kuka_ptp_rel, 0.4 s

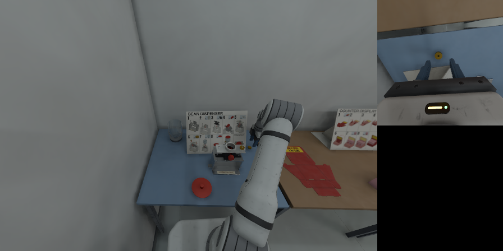R joints 32 49 79 1 53 63, 605 -340 73, 0 1 -100, -100 9 0, 48. Torso joints 465. Base. Camera 10 145 728, 78 -4 -63, -5 -100 0

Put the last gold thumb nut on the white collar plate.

PTP_REL {A1 0.03, A2 1.81, A3 -0.43, A4 -0.18, A5 -1.60, A6 -2.88}
